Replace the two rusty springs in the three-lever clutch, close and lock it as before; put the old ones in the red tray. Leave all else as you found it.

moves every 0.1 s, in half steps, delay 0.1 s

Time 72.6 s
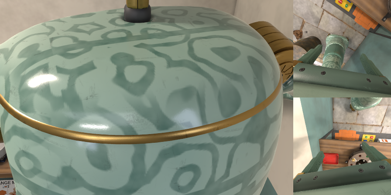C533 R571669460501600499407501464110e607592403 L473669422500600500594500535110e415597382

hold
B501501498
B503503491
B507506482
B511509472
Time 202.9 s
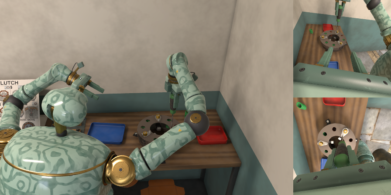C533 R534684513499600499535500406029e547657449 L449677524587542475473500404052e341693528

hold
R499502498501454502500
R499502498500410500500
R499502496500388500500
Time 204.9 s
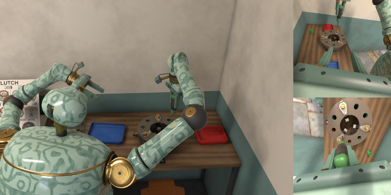C533 R535684513499600499460501592029e543648444 L449677524587542475473500404052e341694528

R498494494502590499500
R496498495500606500500
R495500497498608501500
R496498499500608500500
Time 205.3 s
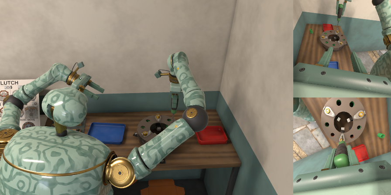C533 R534683512499600499523501597029e544649444 L449677524587542475473500404052e341693528

R496498499500608500500
R497498499500608500500
R498500501500608500500
R496498501500608500500
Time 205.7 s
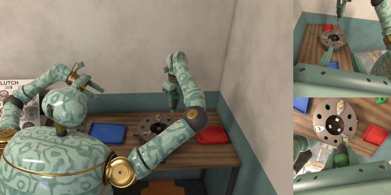C533 R534683512499600499585501553029e545650445 L449677524587542475473500404052e341693528

R496500501500608500500
R499498503500608500500e507520508
R499500503500608500500
R499500503500610500500
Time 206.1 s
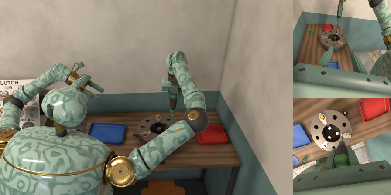C533 R533683513499600499597501477029e546653447 L449677524587542475473500404052e341693528

R499498503500608500500
R501498502500608500500
R501500502500602500500
R502502499500564500500
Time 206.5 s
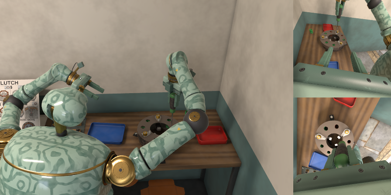C533 R534683514499600499553500415029e546656449 L449677524587542475473500404052e341693528

R501502497500524500500
R502502493500504500500
R503500491
R505500490
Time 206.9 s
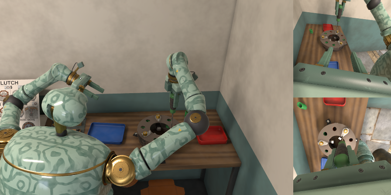C533 R534684513499600500535500406029e547657449 L449677524587542475473500404052e341693528

R504500492
R499502498
R495504504
R496506506
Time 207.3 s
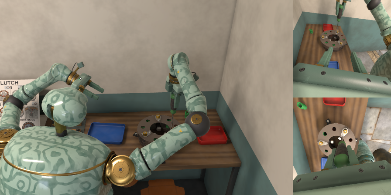C533 R534684513498600500535501406029e548658448 L449677524587542475473500404052e341693528

hold
hold
hold
R501502497501456502500
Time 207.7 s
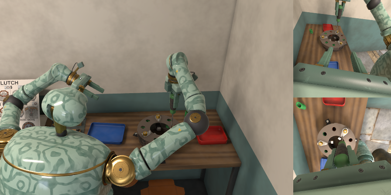C533 R534684513499600499535499406029e547657449 L449677524587542475473500404052e341693528

R501502497501410502500
R501500497500388500500
R499500498500386500500
R499500498502386499500
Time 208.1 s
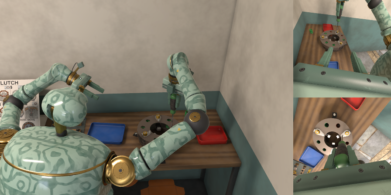C533 R534684513499600499588501452029e546655447 L449677524587542475473500404052e341694528

R501500497502388499500
R501500497502388499500
R502500499500388500500
R502500499499386498500
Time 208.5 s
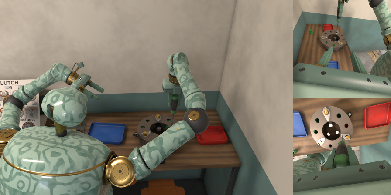C533 R534684513499600499598502521029e546653446 L449677524587542475473500404052e341693528

R502500499502386499500
R501500497502388499500
R502500499502388499500
R502500499502388499500
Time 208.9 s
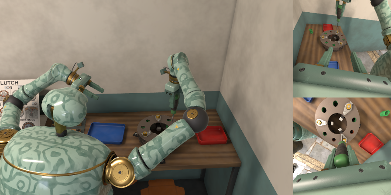C533 R534684513499600499552502586029e545650445 L449677524587542475473500404052e341693528

R503500501502388499500
R503500501502388499500
R501500502501396497500
R500494500501444497500
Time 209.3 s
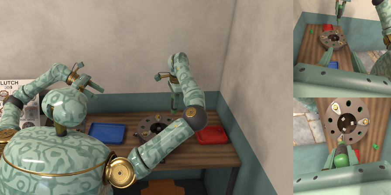C533 R535684513498600499474501597029e544649444 L449677524587542475473500404052e341693528

R500490500500502500500
R500490500500556500500
R498494501500590500500
R498498501500606500500
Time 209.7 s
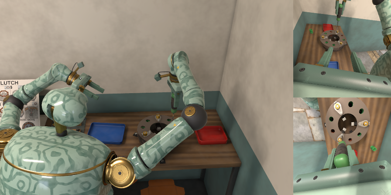C533 R535683513499600499494501600029e543648445 L449677524587542475473500404052e341693528

R500498500500608500500
R499498498500608500500
R499498496500608500500
R499500496500608500500
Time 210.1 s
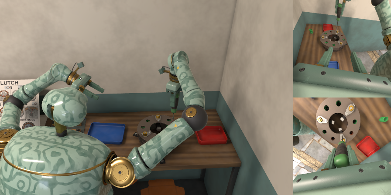C533 R535683513499600499558502581029e544649445 L449677524587542475473500404052e341693528

R499500498500608500500
R499500498500608500500
R499498498500608500500
R497498499500608500500e507516508
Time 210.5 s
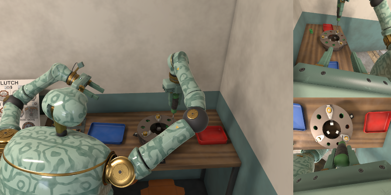C533 R535683513499600499599501516029e545651446 L449677524587542475473500404052e341693528

R497498499500610500500
R499500498498610501500
R499500498498608501500
R497500499500608500500
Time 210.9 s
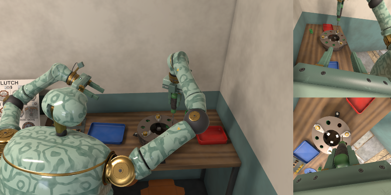C533 R535683513499600499581500441029e546654447 L449677524587542475473500404052e341693527

R497500499500600500500
R499500498500564500500
R498502501500526500500
R497500503
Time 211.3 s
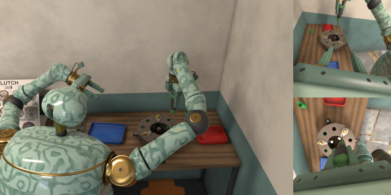C533 R534683513499600499535500406029e547657448 L449677524587542475473500404052e341693527

R496500506
R494500508
R496500506
R499502498
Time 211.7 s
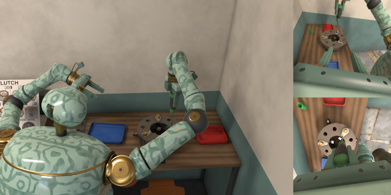C533 R534683514499600499535499406029e546656449 L449677524587542475473500404052e341693527

R504504492
R504506492
hold
hold
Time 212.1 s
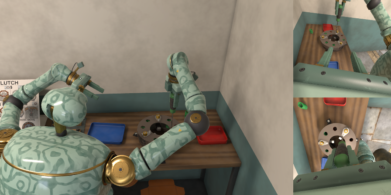C533 R534683513498600501535501406029e547657448 L449677524587542475473500404052e341693527

R500500500
R498496501
hold
R499496498
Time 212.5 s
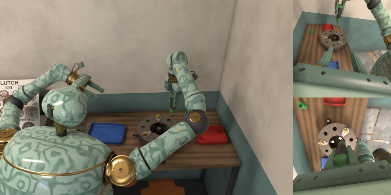C533 R534683514499600499535500406029e547657449 L449677524587542475473500404052e341693527

R501500497
R501502497
R502502493
R503500491
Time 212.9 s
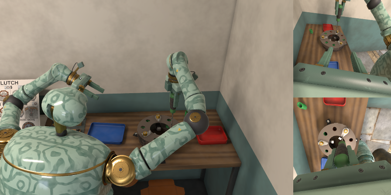C533 R534683514499600499535500406029e547657449 L449677524587542475473500404052e341693527

R505500490
R504502492
R499502498
R495504504
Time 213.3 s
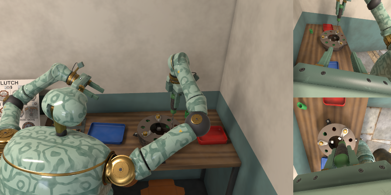C533 R535684512498600501535501406029e548657447 L449677524587542475473500404052e341693527

R496506506
hold
R500502500
hold
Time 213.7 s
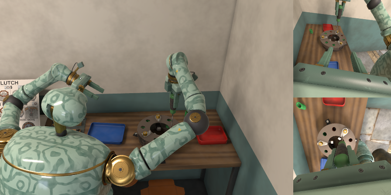C533 R534684513499600499535499406029e547657449 L449677524587542475473500404052e341693527

R500502500501492502500
R499502498500456500500
R499500498502414499500
R501500497500392500500
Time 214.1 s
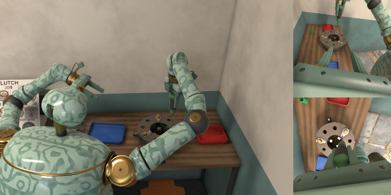C533 R534684513499600499554499416029e547656448 L449677524587542475473500404052e341693527

R501500497500386500500
R501500497500388500500
R501500497502388499500
R501500497502388499500
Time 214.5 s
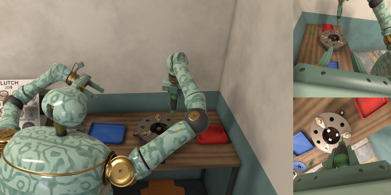C533 R534684513499600499598501481029e546654447 L449677524587542475473500404052e341693527

R501500497499386498500
R500500500499386498500
R502500499499388498500
R502500499502388499500
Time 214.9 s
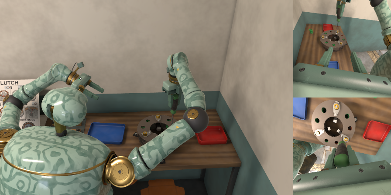C533 R534684513499600499581502558029e545651445 L449677524587542475473500404052e341693527

R502500499502388499500
R502500499502388499500
R502500499499388498500
R503500501499386498500
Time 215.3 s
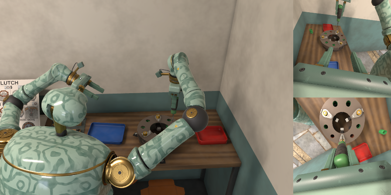C533 R535684513498600499504501600029e544649444 L449677524587542475473500404052e341693527

R501500502502396499500
R502494499502446499500
R500490500502502499500
R500490500499556498500
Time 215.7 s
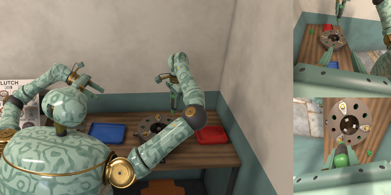C533 R535684513498600499461500592029e543648444 L449677524587542475473500404052e341693527

R498494501500590500500
R498498501500606500500
R499498498500608500500
R499498498500608500500
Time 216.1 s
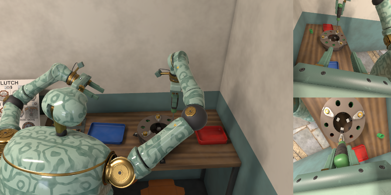C533 R535683513499600499523501597029e543648445 L449677524587542475473500404052e341693527

R499498498500608500500e508518506
R499500498500608500500
R499500498500608500500
R499498496500608500500
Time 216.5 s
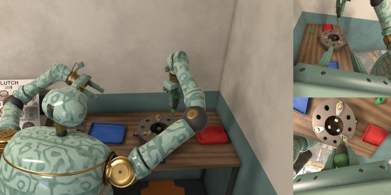C533 R535683513499600499585501552029e545651446 L449677524587542475473500404052e341694528

R499498496500608500500
R499500498500608500500
R497500499500608500500
R497500499500608500500
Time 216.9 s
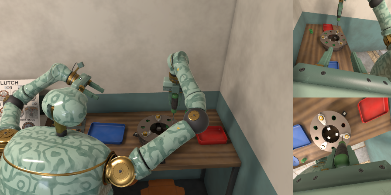C533 R535683513499600499597501477029e546653446 L449677524587542475473500404052e341693528

R497498499500608500500
R499498498500608500500
R499500498500602500500
R499502498500566500500
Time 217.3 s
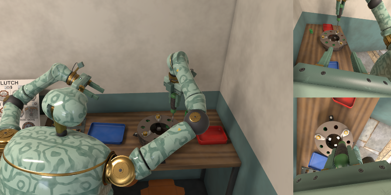C533 R534683513499600499553500415029e547656448 L449677524587542475473500404052e341693528

R498502501
R497500503
R494500506501500502500
R494500506
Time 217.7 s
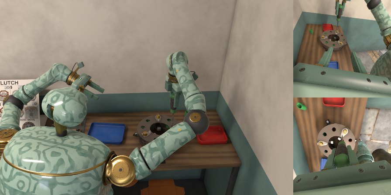C533 R534683513500600499535499406029e547656449 L449677524587542475473500404052e341693528

R496500506
R498502501
R503504495
hold
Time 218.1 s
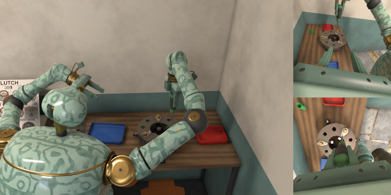C533 R534684514500600498535498406029e546656450 L449677524587542475473500404052e341693528

hold
hold
R499500498500454500500
R499500498500410500500
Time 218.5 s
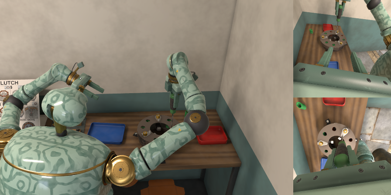C533 R534684513499600499538499407029e547657449 L449677524587542475473500404052e341693528

R499500498500388500500
R499500498500388500500
R501500497500388500500
R501500496502388499500
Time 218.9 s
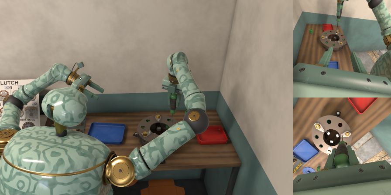C533 R534684513499600499592501462029e546654447 L449677524587542475473500404052e341693528

R501500497502388499500
R501500497499388498500
R502500499499388498500
R502500499501386497500
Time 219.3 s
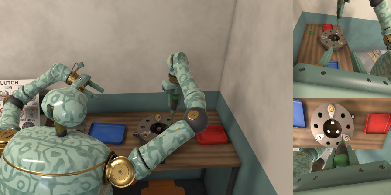C533 R534684513499600499591502541029e545652446 L449677524587542475473500404052e341694528

R502500499502386499500
R504500499502388499500
R502500499501388497500
R502500499501388497500
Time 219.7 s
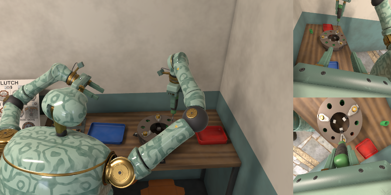C533 R534684512499600499533501594029e544650444 L449677524587542475473500404052e341693528

R503500501501388497500
R503500501500396500500
R503496501500444500500
R500490500501502497500
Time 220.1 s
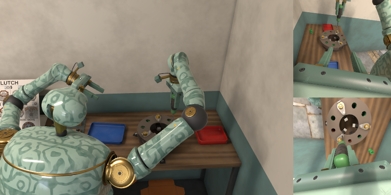C533 R535684513498600499460500592029e543648444 L449677524587542475473500404052e341693528

R499490496501556497500
R498494492500590500500
R498498494501606502500
R497498499500608500500
